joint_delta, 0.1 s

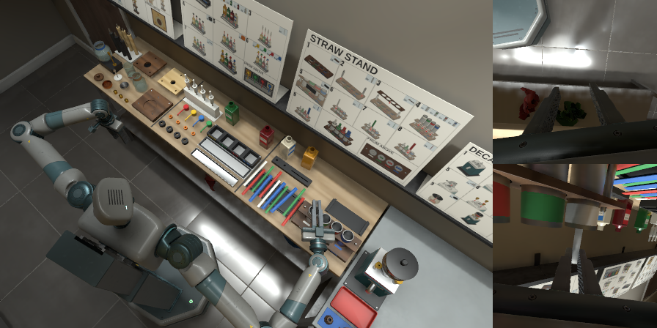R joints 129 117 -122 106 -31 32 108, 515 -605 186, 92 40 -5, -40 92 0, 11. L joints 101 80 -92 128 -83 96 -131, 422 425 85, 0 0 -100, 0 100 0, 55. Torso joints 550. Base. Camera -37 -578 1488, 40 23 -89, 46 -89 -2

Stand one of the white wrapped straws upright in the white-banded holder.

R500499489497501498493489 B500500500
